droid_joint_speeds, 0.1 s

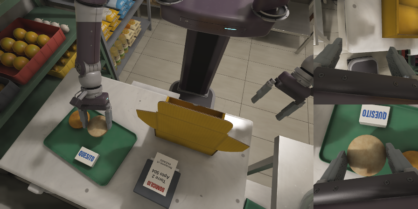R joints 21 51 26 76 99 19 51, 595 -315 75, 55 13 -82, 24 -97 1, 81. L joints 35 18 46 112 101 36 35, 380 258 127, 47 -37 -80, -25 -93 28, 94. Torso joints 811. Base. Camera 770 -11 682, -46 -17 -87, -30 95 -3

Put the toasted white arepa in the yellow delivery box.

[0.20, -0.47, 0.13, 0.49, -0.40, 0.37, -0.31, 0.17, -0.01, 0.01, -0.01, -0.01, 0.00, 0.00, 0.01, 0.00, 0.000, 0.000, 0.000, 0.00]
